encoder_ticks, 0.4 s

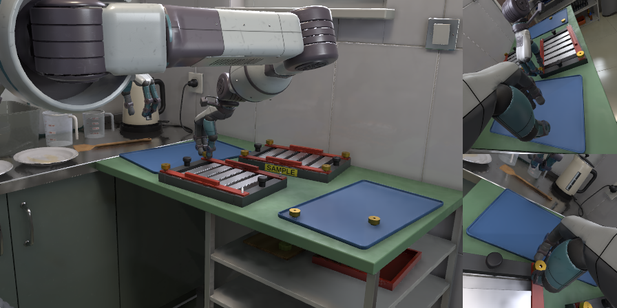R joints 119 17 -111 88 100 -32 -11, 715 180 58, -1 2 -100, 24 97 1, 17, tips 21 39 152, 30 77 154, 6 76 153. L joints 88 80 -63 105 112 -63 -49, 627 421 165, 0 0 -100, -41 91 0, 35, tips 21 -30 154, 30 -85 154, 5 -86 154. Torso joints 436. Base. Camera -315 -945 477, 69 67 -27, 70 -71 2
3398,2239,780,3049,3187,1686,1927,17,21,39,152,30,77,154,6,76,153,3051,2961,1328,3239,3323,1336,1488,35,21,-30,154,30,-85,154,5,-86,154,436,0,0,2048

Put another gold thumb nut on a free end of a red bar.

3429,2240,745,3132,2814,1675,2500,2,24,60,146,29,63,149,6,71,151,3054,2961,1330,3240,3322,1333,1491,35,21,-30,154,30,-84,155,6,-85,154,434,0,0,2048
